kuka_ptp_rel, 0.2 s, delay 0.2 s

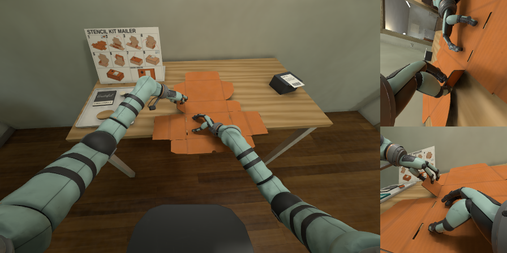R joints 25 16 -22 88 57 -36 45, 548 -21 796, 10 85 -52, 99 -6 10, 59, tips 13 3 105, 18 75 106, 4 75 105. L joints 60 18 -23 53 91 -71 -65, 659 56 838, 43 -13 -89, 3 99 -13, 12, tips 14 -30 104, 18 -47 103, 4 -63 106. Torso joints 223. Base. Head 0 46. Camera 146 0 1337, 58 0 -81, 0 -100 0

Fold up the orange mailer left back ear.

R: PTP_REL {A1 0.02, A2 -0.04, A3 0.01, A4 -0.01, A5 -0.06, A6 -0.03, A7 0.04}
R: GRIP(62.0)
L: GRIP(0.2)
L: SET_thumb({thumb_x 0.3, thumb_y -9.1, thumb_z -3.6})
L: SET_index({index_x 0.1, index_y 1.8, index_z -1.6})
L: SET_middle({middle_x 0.0, middle_y -10.2, middle_z -0.3})
